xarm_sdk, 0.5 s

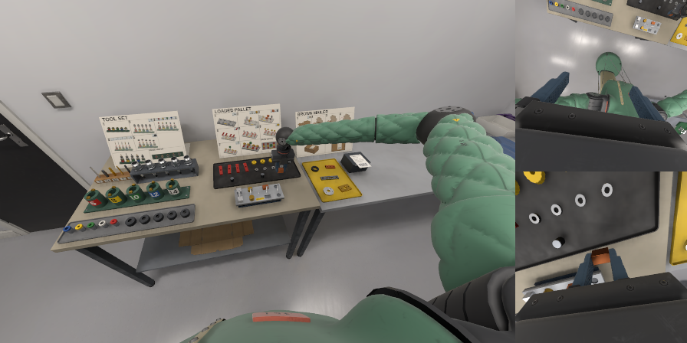R 776 -253 83, 0 0 -100, -7 -100 0, 29. L 419 262 870, 0 0 -100, 0 -100 0, 110. Base. Head -10 45. Camera 143 -14 740, 69 -12 -71, -17 -98 0
right.set_servo_cartesian([776.2, -253.2, 83.1, -179.8, -0.1, -3.8])
right.set_gripper_position(225)
left.set_servo_cartesian([418.7, 261.8, 870.2, 179.8, -0.1, 0.0])
left.set_gripper_position(850)
base.move(0.0, 0.0, 0.0)
head.move(-10.0, 44.9)

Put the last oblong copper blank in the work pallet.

right.set_servo_cartesian([690.8, -190.8, 117.1, -179.9, 0.0, -0.8])
right.set_gripper_position(148)
left.set_servo_cartesian([419.6, 261.9, 869.9, 179.8, 0.0, 0.0])
